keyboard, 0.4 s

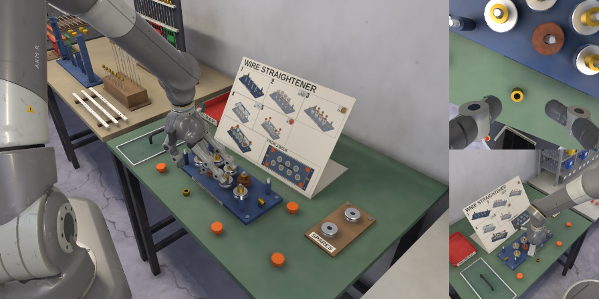R -119 626 769, 1 100 0, 88 0 -48, 45, tips 0 -36 176, 30 124 157, 0 33 178, -30 124 157. Base. Camera 725, -2 60 80, 100 4 0

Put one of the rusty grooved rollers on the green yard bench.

> d46 r5 w39 q47 x1 ring 0 1 0
